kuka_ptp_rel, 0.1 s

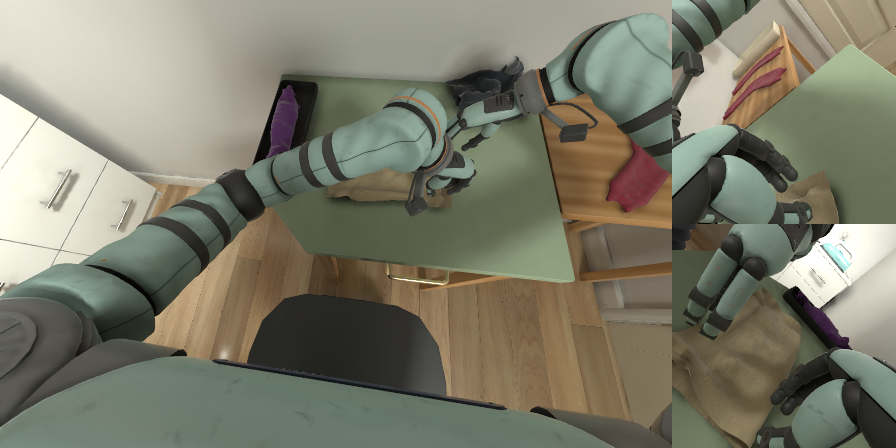R joints 64 64 -40 97 130 -83 -26, 537 -183 818, 0 6 -100, 4 100 6, 22, tips 12 22 105, 18 56 105, 4 57 105. L joints 69 11 -46 106 73 -97 42, 430 -149 818, 2 -8 -100, -33 94 -8, 20, tips 13 -23 104, 18 -56 105, 3 -56 106. Torso joints 127. Base. Camera 208 8 1202, 33 8 -94, 13 -99 -4

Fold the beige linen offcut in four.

R: PTP_REL {A1 -0.39, A2 -0.59, A3 -0.18, A4 -0.35, A5 -0.54, A6 0.24, A7 -0.58}
R: GRIP(23.0)
L: PTP_REL {A1 1.15, A2 0.30, A3 -1.41, A4 -1.77, A5 0.75, A6 2.20, A7 -1.99}
L: GRIP(25.7)
